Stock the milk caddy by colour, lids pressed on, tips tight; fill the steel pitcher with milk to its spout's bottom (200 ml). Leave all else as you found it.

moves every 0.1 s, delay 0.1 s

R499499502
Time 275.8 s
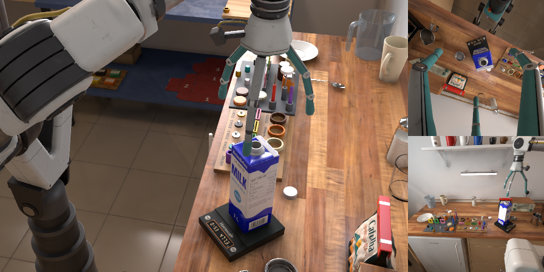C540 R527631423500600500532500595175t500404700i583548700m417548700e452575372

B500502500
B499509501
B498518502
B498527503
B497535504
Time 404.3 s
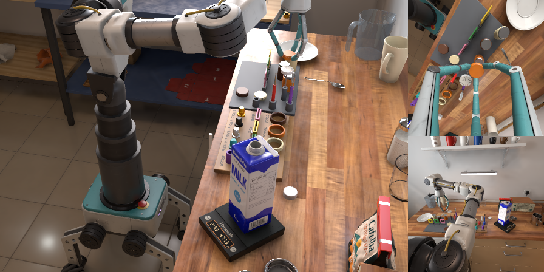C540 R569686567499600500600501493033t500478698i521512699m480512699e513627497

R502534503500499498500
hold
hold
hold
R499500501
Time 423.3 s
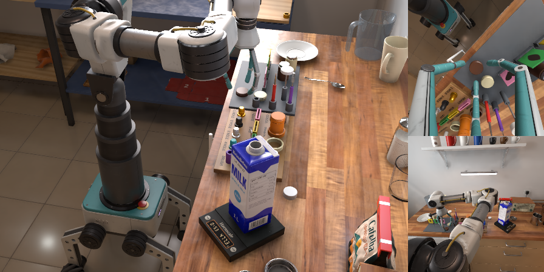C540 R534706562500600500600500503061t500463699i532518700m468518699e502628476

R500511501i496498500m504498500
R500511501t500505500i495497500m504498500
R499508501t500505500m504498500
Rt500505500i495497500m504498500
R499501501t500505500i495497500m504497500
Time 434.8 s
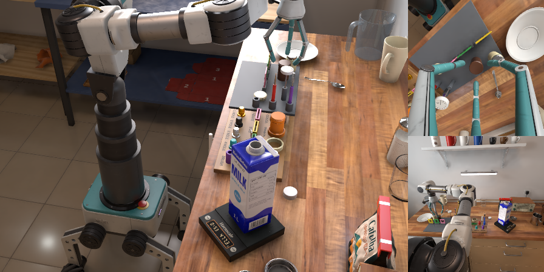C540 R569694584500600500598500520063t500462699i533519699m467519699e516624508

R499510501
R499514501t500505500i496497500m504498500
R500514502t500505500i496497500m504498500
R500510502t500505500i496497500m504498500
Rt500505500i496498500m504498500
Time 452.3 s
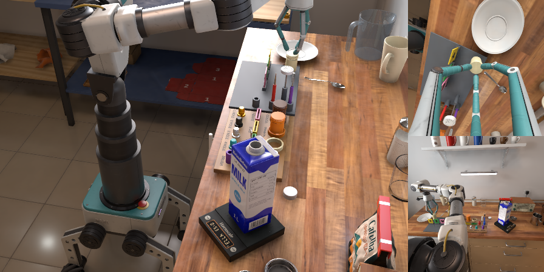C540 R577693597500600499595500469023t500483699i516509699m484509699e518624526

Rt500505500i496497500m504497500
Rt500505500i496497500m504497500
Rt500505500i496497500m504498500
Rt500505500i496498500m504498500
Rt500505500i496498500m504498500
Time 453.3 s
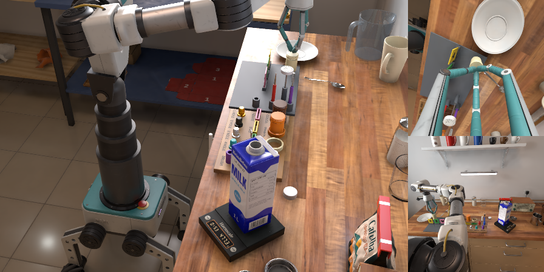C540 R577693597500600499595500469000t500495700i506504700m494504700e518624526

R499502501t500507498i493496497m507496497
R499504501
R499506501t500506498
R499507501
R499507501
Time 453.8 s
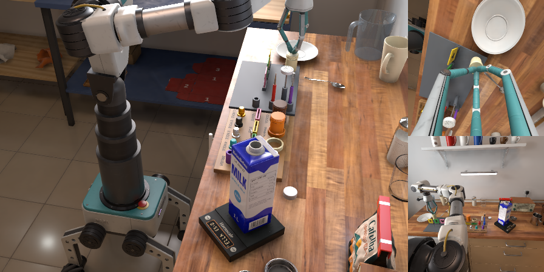C540 R577695597500600499595500469000t500496700i505504700m495504700e519625526

R499508501e500503500
R499510501t500512495i485491493m515490493
R499513501t500520491i476485488m524485488
R499515501t500522490i474484486m526484486
R500516501500500501500
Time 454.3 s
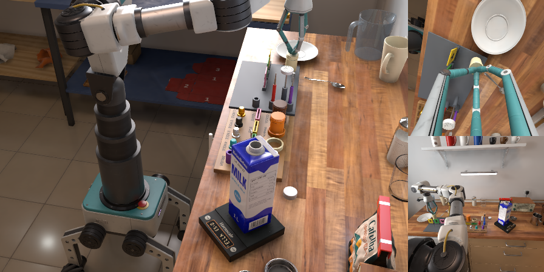C540 R577696597501600500595499469000t500498699i504504699m496504699e519625526

hold
hold
hold
R499508502t500516493i479487489m521487489
R499502502t500496499i498498497m502498497
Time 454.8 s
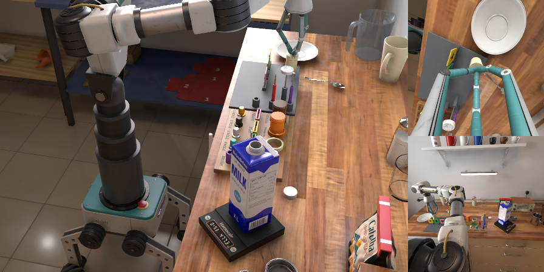C540 R577696597501600500595499469000t500498699i504504699m496504699e519626526

R499496502t500473501i520511501m480511501
R499491502t500467502i528515502m472515502
R498490501t500467502i527515502m473515502
R497492501
Rt500496500i504502500m496502500
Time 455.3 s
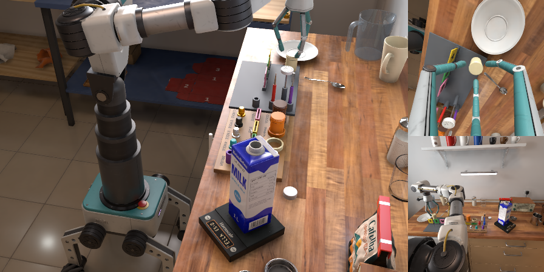C540 R577694597500600500595500469064t500460700i532519699m467519699e518625526

Rt500502500
hold
hold
hold
R500504501t500503500i497499500m503499500
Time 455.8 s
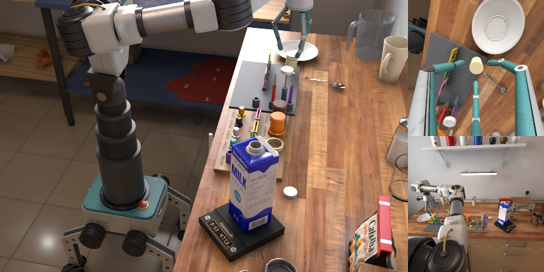C540 R577694597500600500595500469063t500462700i533519700m467519700e518624526

R500510501t500505500i495497500m505498500
R500515501t500505500m505497500
R499515501t500505500i495497500m505497500
R499510501t500505500i495497500m505497500
R499505501t500505500i495497500m505497500
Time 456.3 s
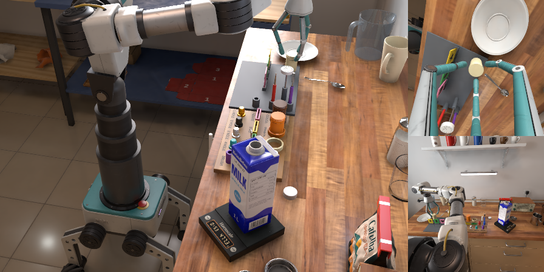C540 R577699597500600500595500469048t500470700i526515700m474515700e519627526

Rt500505500i495497500m505497500
Rt500505500i495497500m505497500
Rt500505500i495497500m505497500
Rt500505500i499500500m501500500
Rt500504499i494497498m506496498
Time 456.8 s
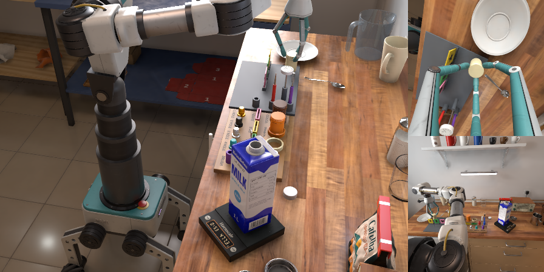C540 R577699597500600500595500469037t500476700i522512700m478513700e519627526

Rt500510497i486492495m514492495
Rt500516495i478487492m522487492
Rt500516495i478487492m522487492
hold
Rm522488492
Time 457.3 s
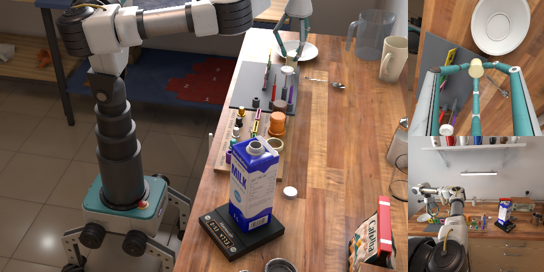C540 R577699597500600500595500469034t500478699i521512699m479512699e519628526

hold
Ri478488492
R499494501
R499484501e498490502
R499468500
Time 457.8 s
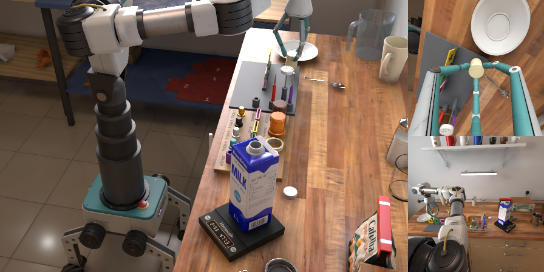C540 R577698597500600500595500469034t500478699i521512699m480512699e519627526

R499451500
R497439494
R495434486
R491438472e489470478
R488447457e488472464
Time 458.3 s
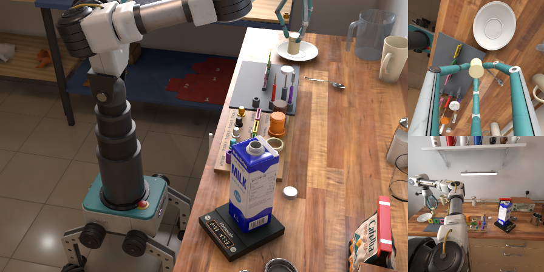C540 R576676593500600500595500469034t500478699i521512699m480512699e516616524

R485460445500500500500e487479450
R483472437e486487442
R482483432e483496435
R482490431e481498437
R481495430
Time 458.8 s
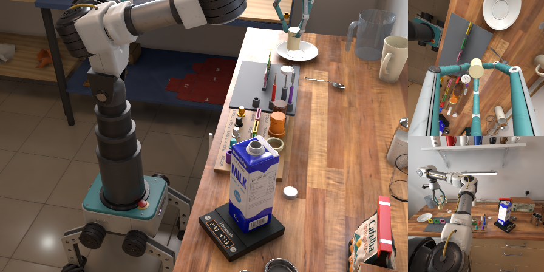C540 R570665569501600500595500469034t500478699i521512699m480512699e509610501

R481496430i477488492m523489492
R481497430
R481497430
R481497430e467507446
R482497431e466507450
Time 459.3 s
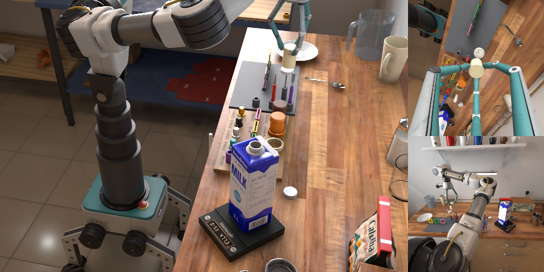C540 R562664540501600500595500469034t500478699i521512699m480513699e498612477

R482497431i477489492e464506453
R482498431
R481503431
R482510432
R483522437
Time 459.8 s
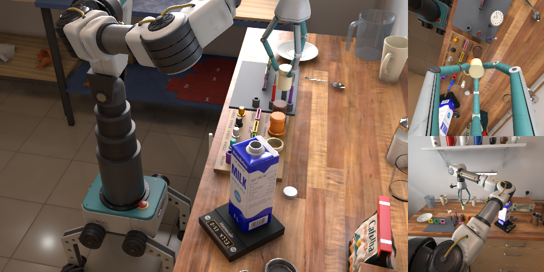C540 R555665512500600500595500469034t500478699i521512699m480513699e483616459

R485536445
R488549458
R492558474e479530479
R496557487e487525486
R498548496
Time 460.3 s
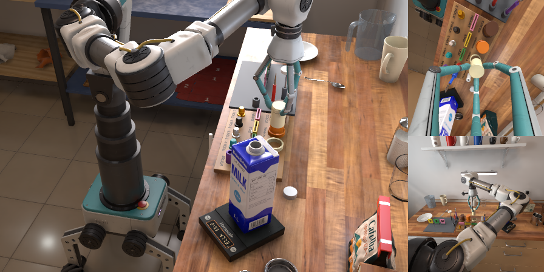C540 R550684496500600500595500469034t500478699i521513699m480513699e473627449

R499532500
R499517501
hold
R499501501
hold
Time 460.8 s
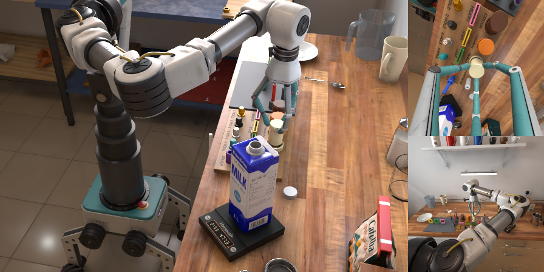C540 R550693495500600500595500469034t500478699i521513699m480513699e472630448

Rt500514496i477490492
hold
hold
hold
R498500502500500499500
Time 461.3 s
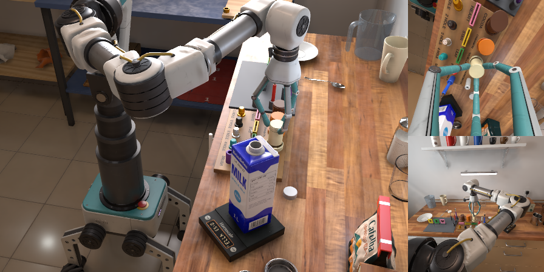C540 R550693495500600500595500469034t500478699i520513699m480513699e472630448

R498502502500500498500
R498504501
R498506501
R499506501
R499507502
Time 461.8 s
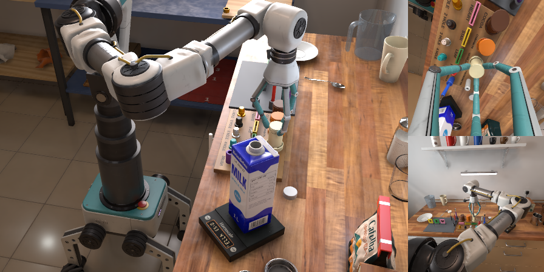C540 R550695495502600500595498469034t500478699i520513699m480513699e471631447

R499506502
R499506501
R499506501
R499506501
R499505502
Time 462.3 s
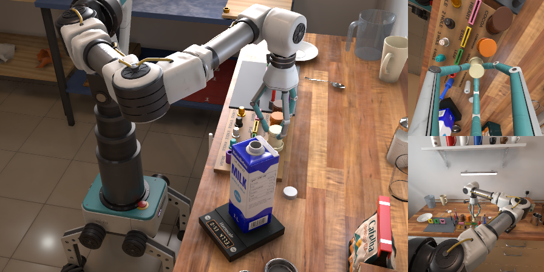C540 R550698495502600500595498469034t500478699i520513699m480513699e471633447

R499498501t500513496i477489492m523490492
R499498501
hold
hold
hold
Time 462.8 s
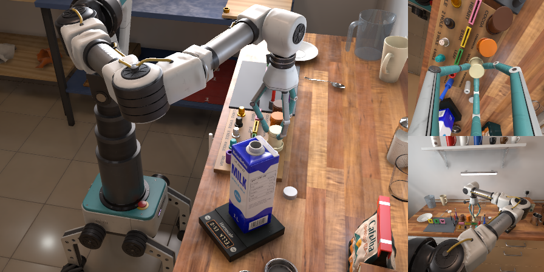C540 R550697495502600500595498469034t500478699i520513699m480513699e471633447

hold
Rt500512497i479490493m521490493
R499497502t500505498i490495497m510496497
R499495502t500499500i501500500m499500500
R499493502t500499500m499500500
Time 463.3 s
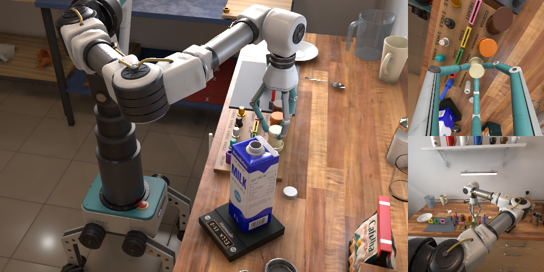C540 R550697495502600500595498469036t500477698i521513700m479514700e471632447

R499493501t500499500i501501500m499501500
Rt500498500i501501500m499501500
Rt500496500i503502500m497502500
Rt500491501i507504500m493503500
Ri506503500
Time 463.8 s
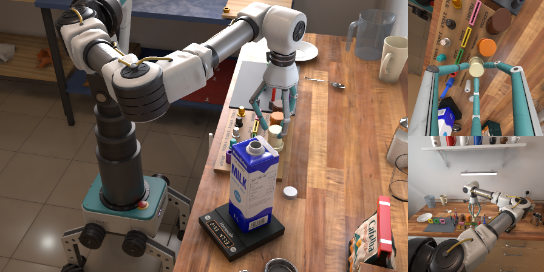C540 R550696495502600500595498469046t500472699i526516700m475516700e471632447

Rt500494501
Rt500502500i498498500m502498500
R500491502t500509500i493495500m508495500
R500481504t500513500i489493500m511493500
R500467512t500512500i489494500m511494500
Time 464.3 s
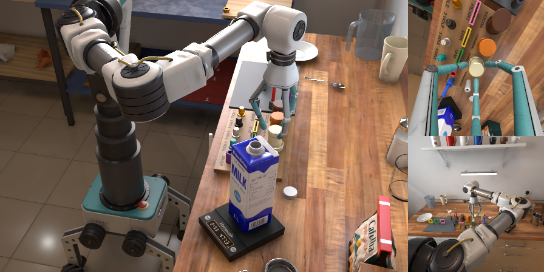C540 R550694495502600500595498469038t500475700i523513700m478513700e471631447

R500457523t500504499i495497499m505497499
R501456539500499500500t500502500i499499500m501499500
R502461553t500502499i498498499m502498499e526477523
R502473564500498501500t500509498i490494497m510494497e531479528
R502482569500498501500t500501500i498499500m502499500
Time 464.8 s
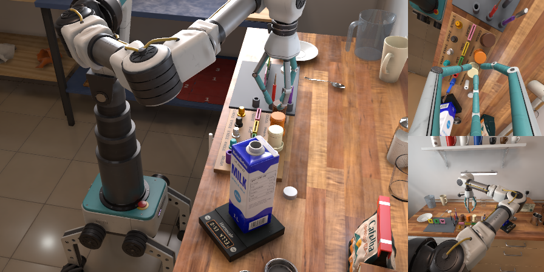C540 R551679510502600500595498470019t500484698i514508698m486508698e479623454

R502490572500497501500t500504499i495497498m505497498
R503495573t500496502i504503502m496503502
R503497573500498500500
R503498573500498500500t500497501e533492541
R502498573500498500500e532492544
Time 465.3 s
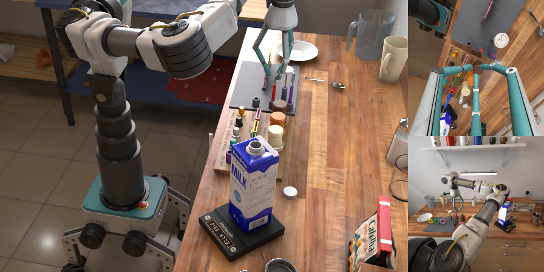C540 R553677538501600500596499473021t500483700i515509699m486508699e494619469

R502498573500498500500m499500500e531493547
R502500573501497500500e529493549
R503501573
R503507572501498500500
R502514570500498500500
